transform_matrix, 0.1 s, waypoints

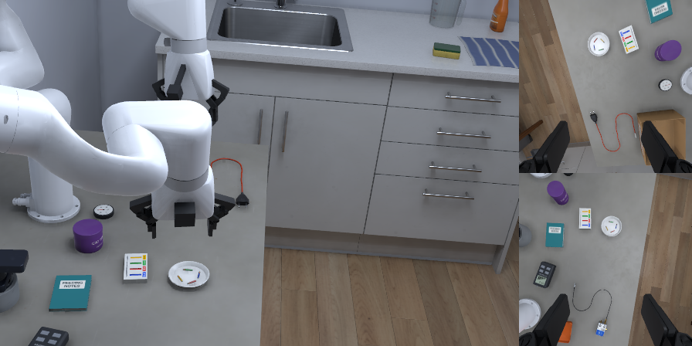R 383 -138 1089, -1 35 -94, 100 8 1, 89. L 392 250 1106, 6 -14 -99, -95 31 -10, 89. Camera 401 -1117 1787, 9 85 -51, 100 -7 7
right matrix: -0.078 0.997 -0.015 0.383 0.933 0.078 0.350 -0.138 0.350 0.014 -0.937 1.089; gripper: 0.089
left matrix: -0.319 -0.946 0.063 0.392 -0.941 0.308 -0.139 0.250 0.112 -0.104 -0.988 1.106; gripper: 0.089

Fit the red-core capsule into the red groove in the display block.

left gripper: 0.049
